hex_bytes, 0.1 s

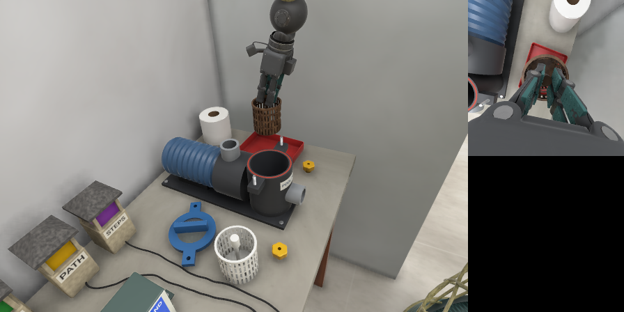R 56 376 744, -23 96 14, 51 0 86, 16. Base. Camera 596, -7 62 78, 99 11 0

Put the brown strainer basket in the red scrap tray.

7C87FB8D3800800800E6A800800800
